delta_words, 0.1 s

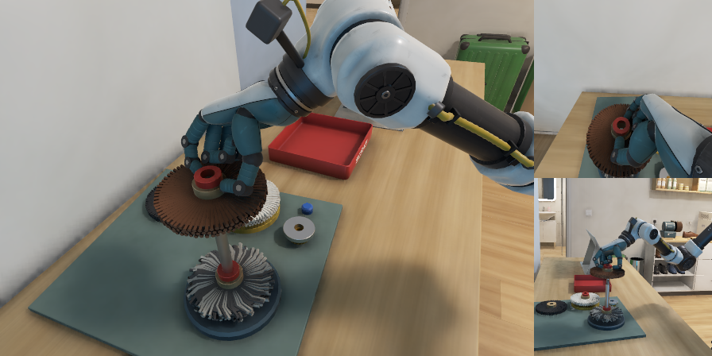R -83 249 304, -37 83 -42, -75 0 66, 21, tips 17 21 107, 17 70 108, 6 44 63, -10 42 57, -22 41 51. Base. Camera 1250, -4 62 78, 100 6 0

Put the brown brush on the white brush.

R right 2 up 6 away 30 tipaway 0 close 15t501516494i503484493m500500500r500501500l500500500 B500500500
